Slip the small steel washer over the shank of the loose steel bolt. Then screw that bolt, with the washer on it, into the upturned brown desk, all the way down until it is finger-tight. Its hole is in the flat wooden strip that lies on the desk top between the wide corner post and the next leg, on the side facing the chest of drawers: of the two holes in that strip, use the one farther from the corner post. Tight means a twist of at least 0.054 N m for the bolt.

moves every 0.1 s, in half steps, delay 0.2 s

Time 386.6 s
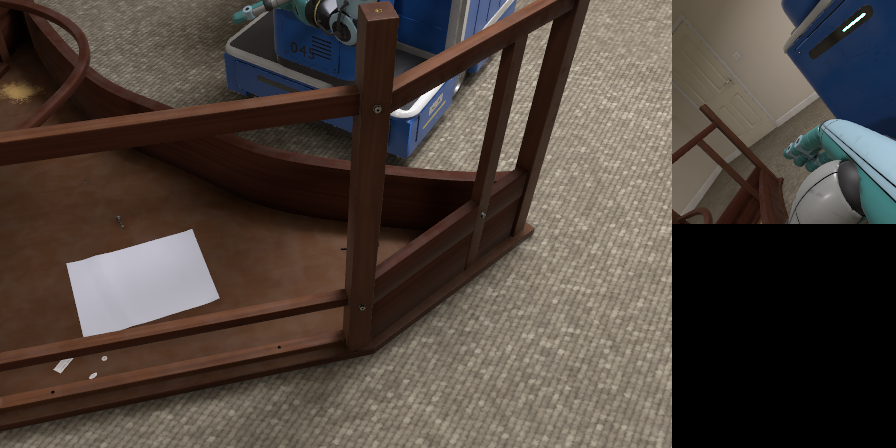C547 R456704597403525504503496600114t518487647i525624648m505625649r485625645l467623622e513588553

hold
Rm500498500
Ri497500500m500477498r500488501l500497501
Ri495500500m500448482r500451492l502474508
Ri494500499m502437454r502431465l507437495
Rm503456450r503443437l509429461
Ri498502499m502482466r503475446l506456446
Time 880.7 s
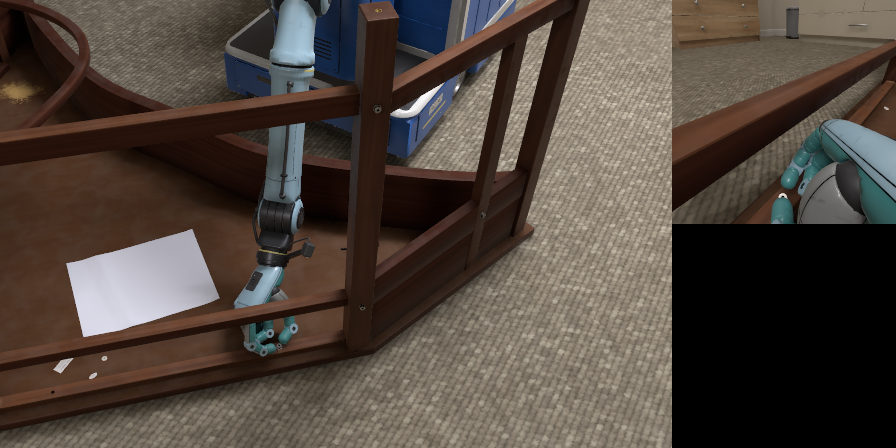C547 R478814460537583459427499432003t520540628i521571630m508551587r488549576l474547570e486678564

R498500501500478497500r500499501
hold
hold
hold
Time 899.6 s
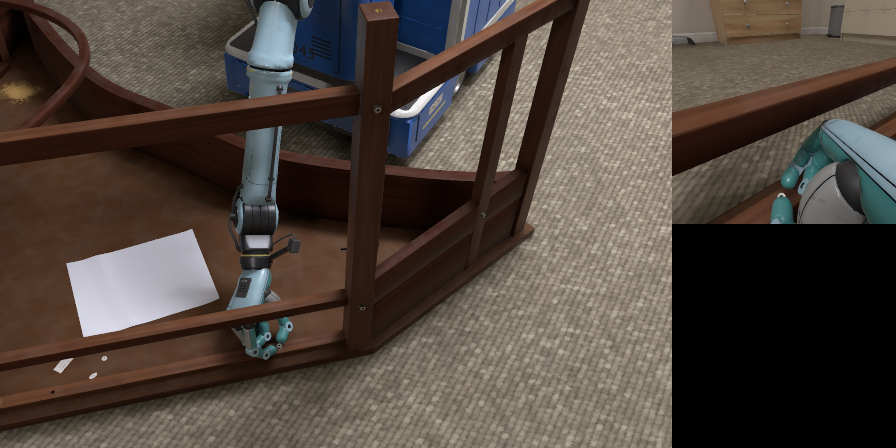C547 R478814460546583469444500417003t520541628i521572630m507552588r488548578l475546571e479677561

hold
Rt500501500i500498500
Rt500505500i501495500
Ri501494500
R500500500500502500500t500504500i501494500
Rt500499499i500494499
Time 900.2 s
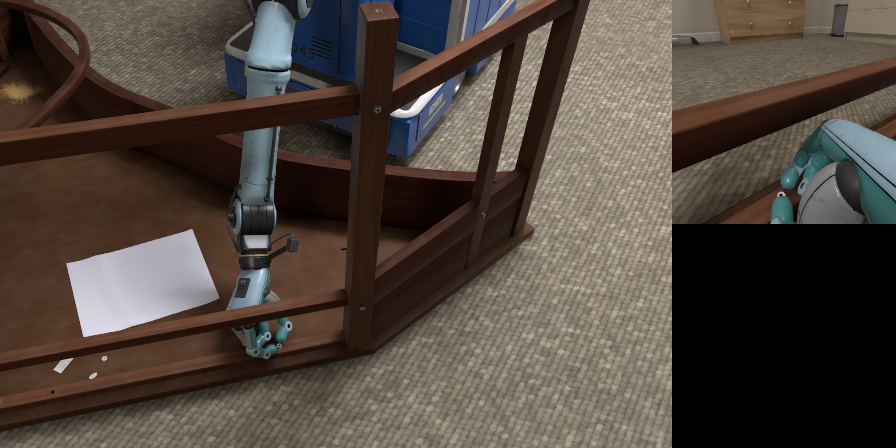C547 R478814460547583469445501417001t521542628i522570630m507551588r488548578l475546571e479677561

Rt500501498i500498498
Rt501507496i501495496m500500498r500500498l500500498
R501500502t502512494i502491494m500500496r500500496l501500497
R500498500500504500500t502513494i502489494
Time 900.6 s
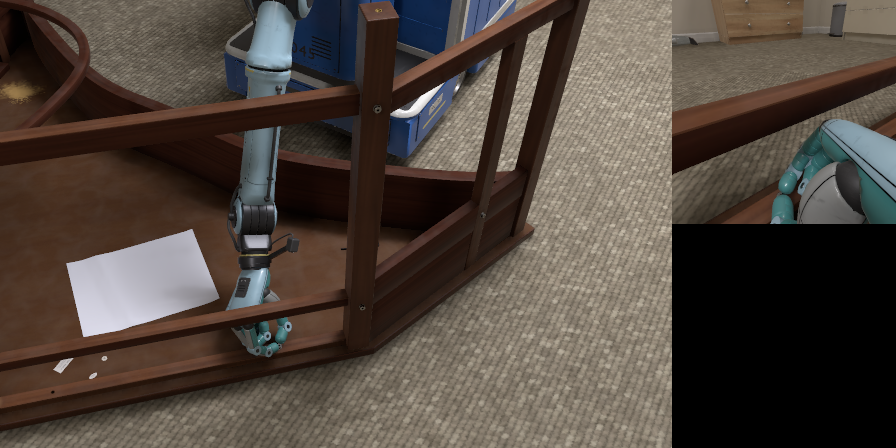C547 R478814460547583469444501417000t520543628i522565630m507552588r488548578l475546571e479677561

R501498502498516501500m500500496r500500496l501501497
R501498502498532501500t502513493m500500496r500500497l501501497e537508527
R502500503500544500500i502488493m500500496r500500497l501501497e549506523
R504500502500548500500m500500496r500501497l500501497e551494503
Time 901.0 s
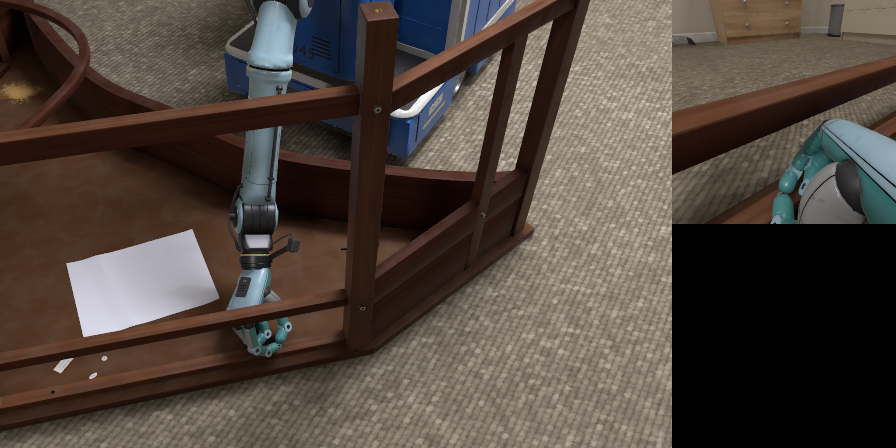C547 R478814460546583468442500419000t520544628i522565630m507552584r488548574l475547567e480677561

R504500502500550500500
R504500502501550502500m500500496r500501497l500500497
R504500502501556502500
R506500501501562502500m500501497r500501497l500501498
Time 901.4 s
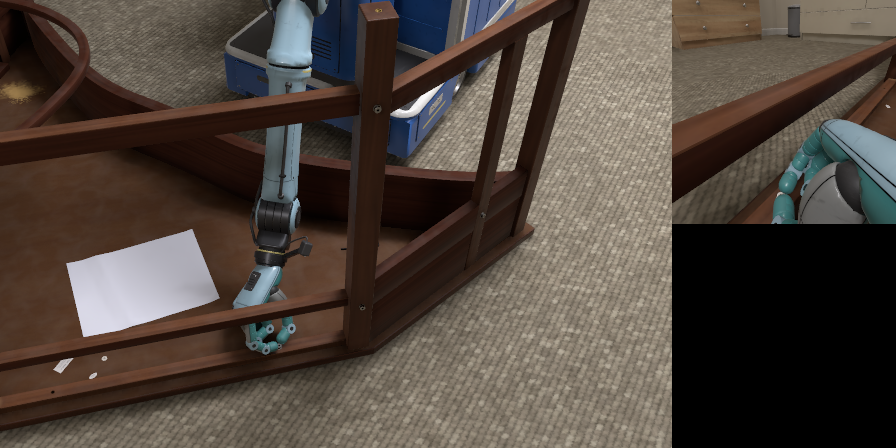C547 R478814460536582456423500436000t520544628i522565630m508552579r488548570l475548564e487676563

R506500501501566502500
R506500501501566502500
R506500501503554500500t504513494m500501500r499502499l500501499
hold
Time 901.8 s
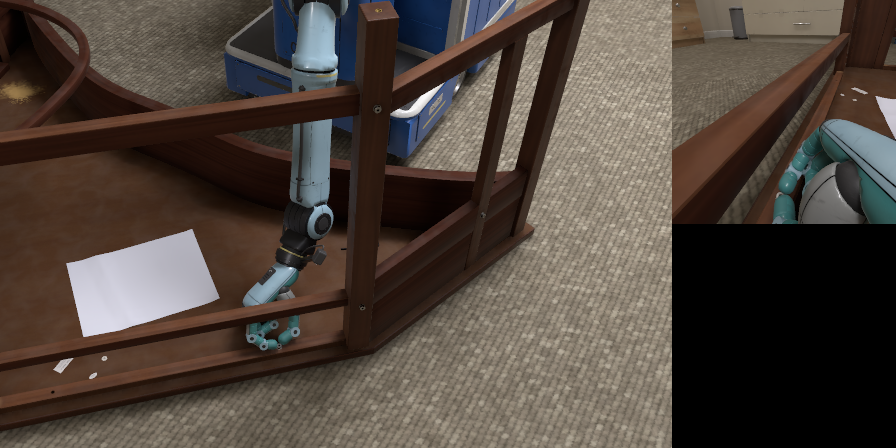C547 R478814460520582447406500465000t519543628i522565630m508553575r489549567l474549561e497674557

hold
R500500497501504502500
hold
hold
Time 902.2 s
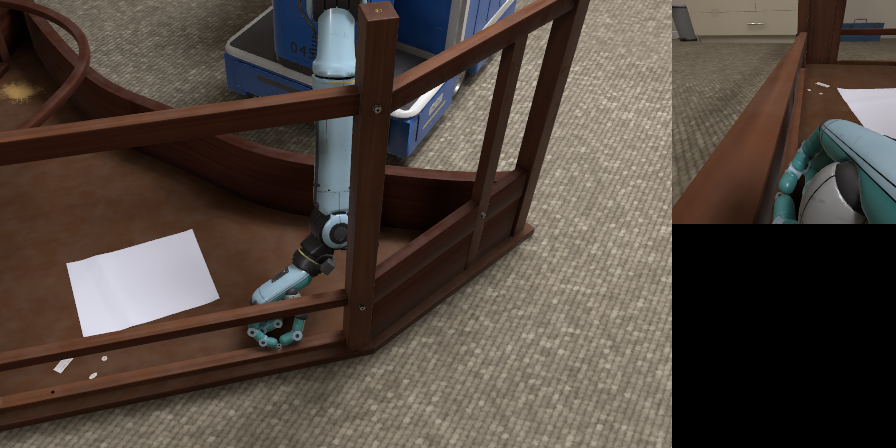C547 R478814461507583444401501488000t519544628i522565630m508553575r488551566l474550560e503675554

Rt503510496i502491495
Rt501503498i501497498
Rt500499500i500501500
R499500496500494500500
R498500494500474500500t500498500i499501500e477500516
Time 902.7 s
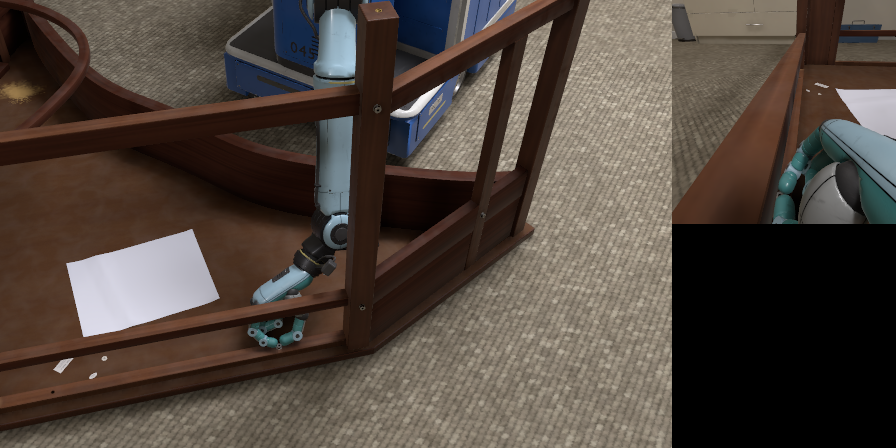C547 R478814461506583445401500489000t519543628i522565630m508554575r488551566l474550560e503675554

R495498497500452500500i500502500e454498529
R494500499499440498500t500496500i499506500m500500502r500499502l500499502e440500540
R494500499499440498500e440504543
R497500500499444498500t501498500m500499506r500498505l501498504e445514547
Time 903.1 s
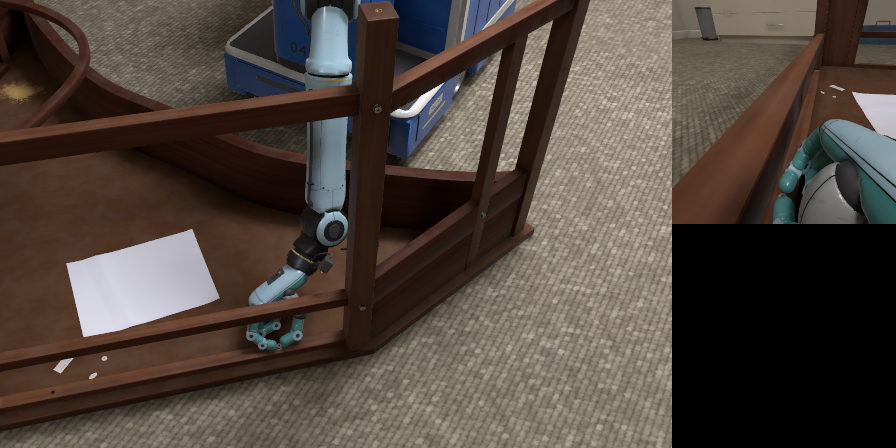C547 R478814460515583446404500473001t519541628i522567630m508554575r488551567l474550560e500675556

R497500500500446500500t501501500m500500507l501499504e449520546
R496498498500448500500t501502500i500500499m500500507l500500504e451516534
R494500499500450500500m500500503r500500502l500500504e448510516
R496500498500450497500t501501500m500500503r500500502e447500494
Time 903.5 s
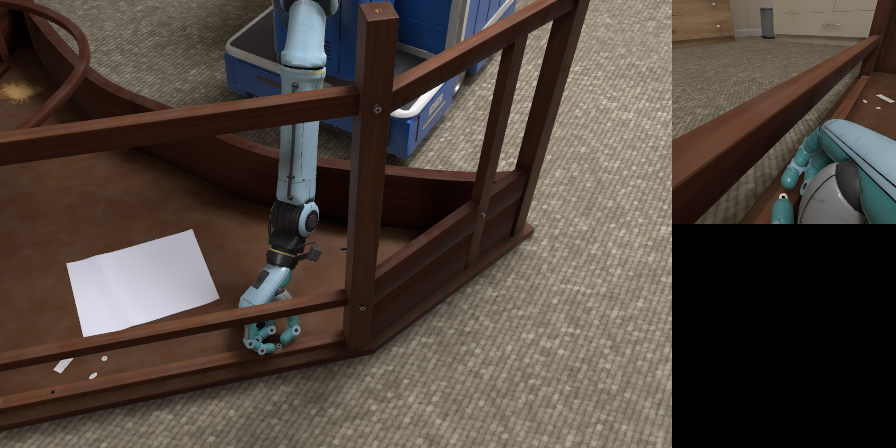C547 R478814460531583454418499443005t520540628i521572630m508553582r488549572l474548565e491676562

R497502500500450497500r500500502e444496478
R498502501500456497500m500500503r500500502l501500502
Rr500500502
R500500503500486497500r500500502
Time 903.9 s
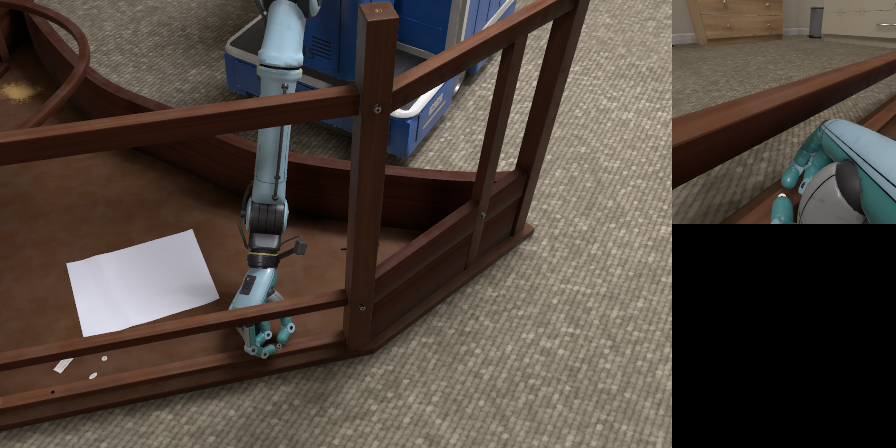C547 R478814459543583465437500422003t521541628i521572630m508553586r488549574l474548568e483678563

Rm500499502r500500502l500499501
Rr500500502
hold
Ri500499500r500499502l501499501
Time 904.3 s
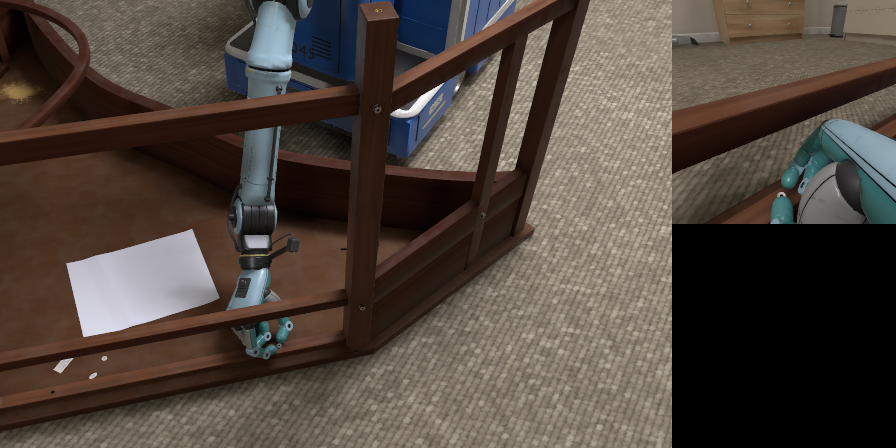C547 R478814460547583469445500417003t521541628i521572630m508552588r488549577l474547570e479677561

Rt500504500i500496500r500499501
Ri501495500
Rt500504500i501495500
R500500500500502500500t500499500i501495500
Rt500498500i500495500
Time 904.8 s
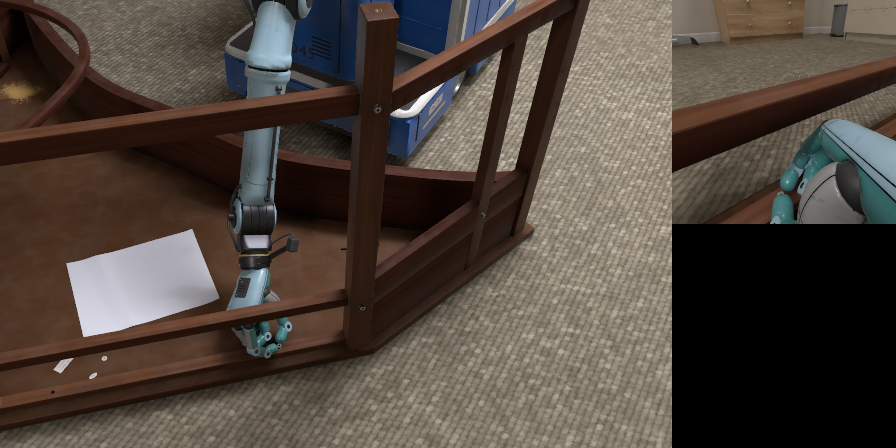C547 R478815460547583469445500417000t521543628i522568630m508551589r488548579l475546571e479677561

Rt500501499i500499499
Rt501506497i501496497m500500498r500500498l500501498
R501500502500502500500t501511495i502492494m500500496r500500496l501500497
R501500502500514500500t501512494i502489493l501500497
R501498502500530500500m500500496r500500496l501501497e537508527
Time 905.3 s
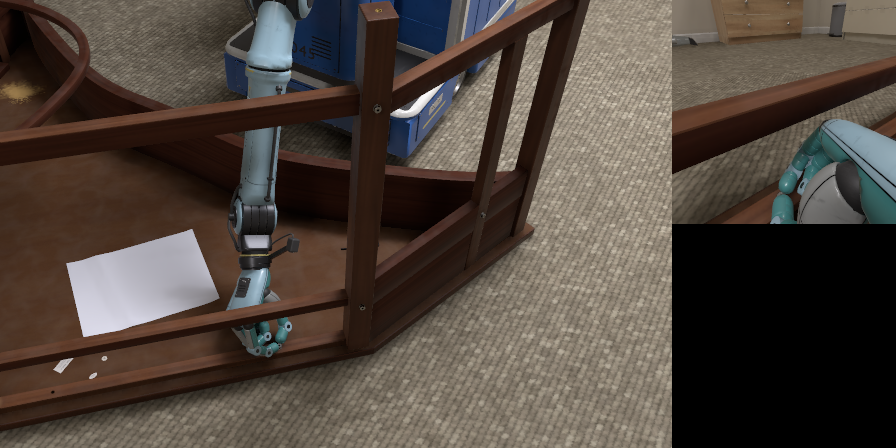C547 R478814460547583469444500417000t521543628i522565630m508552588r488548578l475546571e479677561

R502498503500544500500t501513494i502488493m500500496r500500497l501501497e550506527
R504500502500548500500t502513494m500500496r500500497l501501497e552496507
R504500502501550502500m500500496r500501497l500500497e549486484
R504500502501550502500e550482470
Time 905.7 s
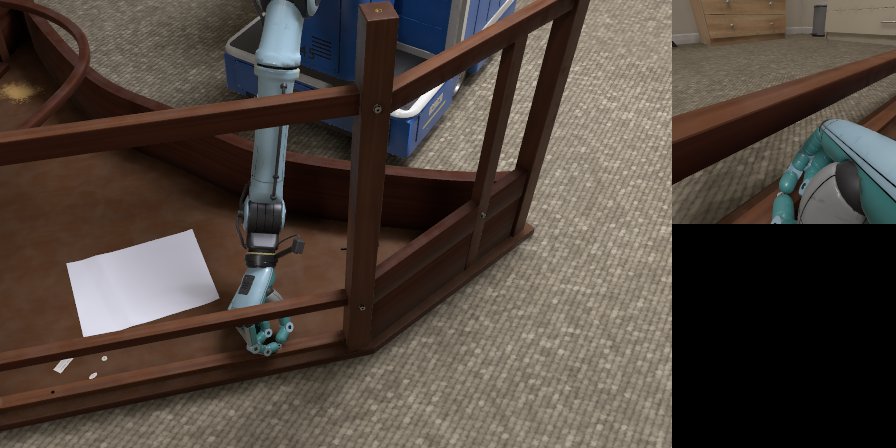C547 R478814460542583463433501425000t520544628i522565630m508552583r488548573l475547566e483678564

R504500502501556502500m500500496r500501497l500500497
R504500502501560502500
R506500501501564502500m500501497r500501497l500501498
R506500501501564502500
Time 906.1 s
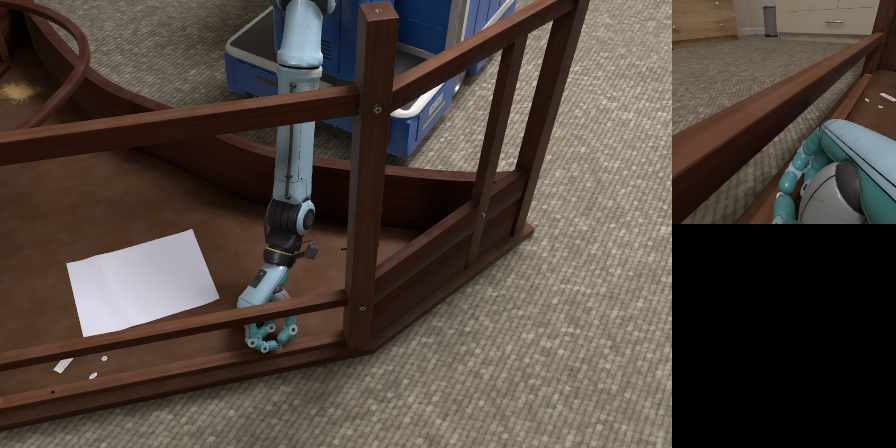C547 R478814460530582452415501448000t519544628i522565630m508552578r488549570l475547563e491675561

R507502499501556502500
R504502499501536502500t504512494m500501499r499502499l500501499
Rt502509496i501492496
Rl500501500
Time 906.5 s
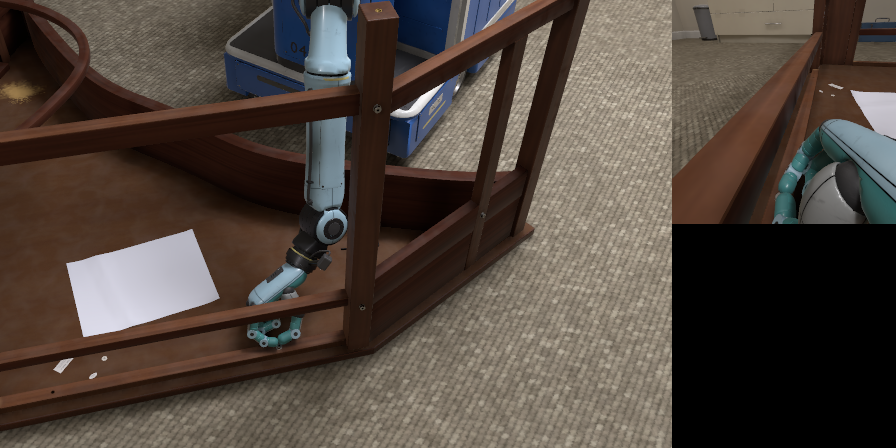C547 R478814461511582444402501481000t520548626i523560627m508553575r489549567l474548561e501674555

hold
R500502500t502510496
hold
Rt502506497i501496498m500500502r500499502l501499502
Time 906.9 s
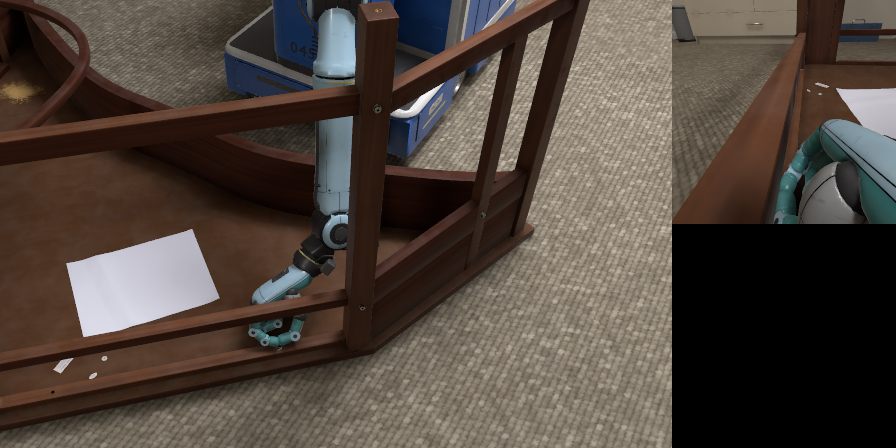C547 R478814461507583444401500489000t520548626i523561627m508554575r488551567l474550561e503675554

Rt501499500i499503500m499498508r500497504l501498504
Rt501492501i499510502m499499507r500498509l501497508
R499502498500496500500t500491502i498510502m500499510r500499506l500499505
R498500497500478500500t500491503m500500506r500500503l500500502e480502516
R496500495500454500500m500499504r500500502l501500502
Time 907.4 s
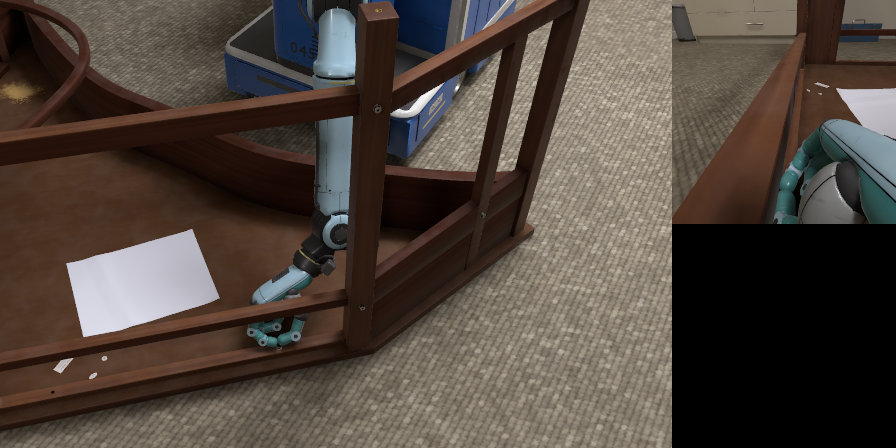C547 R478814461507583444401500489000t521546626i522567629m507552582r488548574l474547567e503675554

R495500497500440500500t500499500i500501500m500500502r500500502l501499503
R496498498500438500500t500501500r500500503l500500502
R497500500500444500500l500500501
R497500500499448498500t500501500
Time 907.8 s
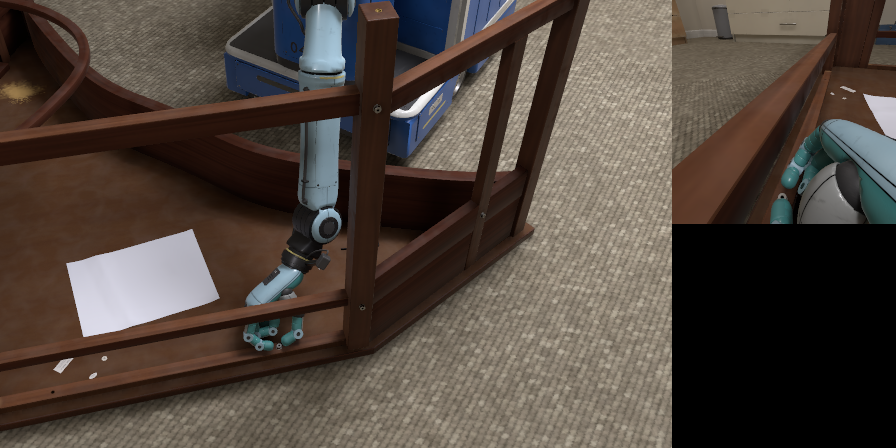C547 R478814460520583448406500465005t520539628i521572630m508551588r488548577l475546570e498675557

R496498498499450498500e452520539
R494500499499450498500e451512522
R493498498499452498500e449502497
R495500497500452500500e446494477
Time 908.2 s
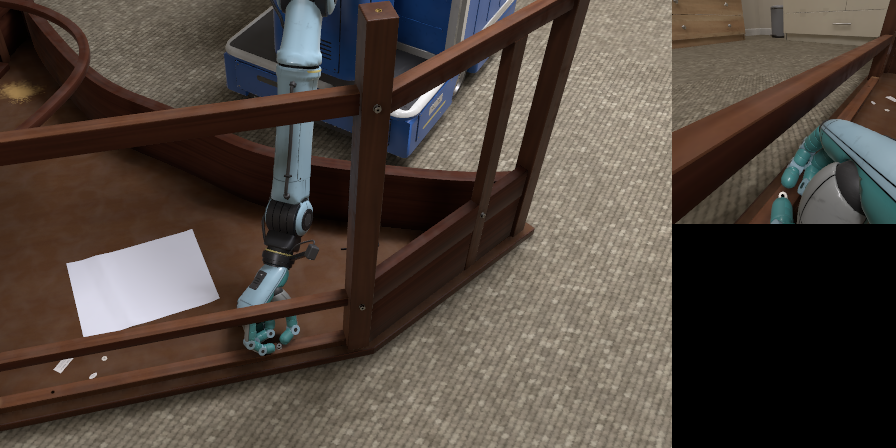C547 R478814460534583456421500438004t520540628i521572630m508551588r488548578l474546571e490677564

R496500498502454499500e447490468
R499498498500466497500e460490473
R500500503500482497500e476494483
R501498502t500501500e491496492
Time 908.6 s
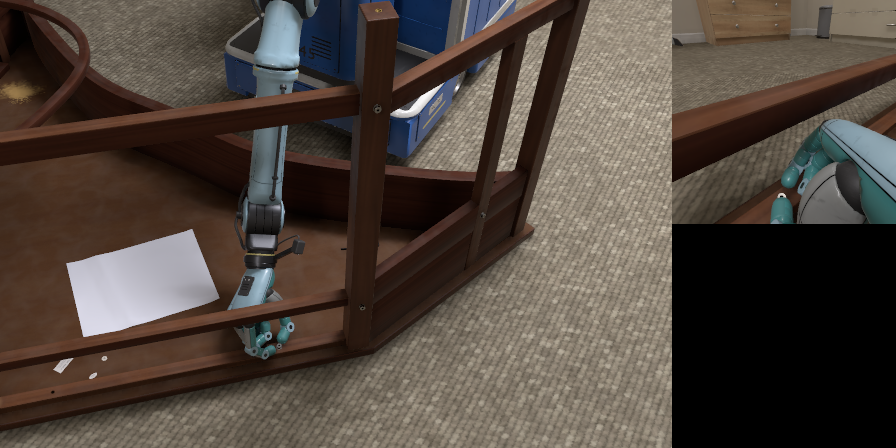C547 R478815460544583467441500420004t520540628i521572630m508551588r488548578l474546571e482677562

hold
hold
hold
Rt500501500i500499500
Rt500504500i500496500
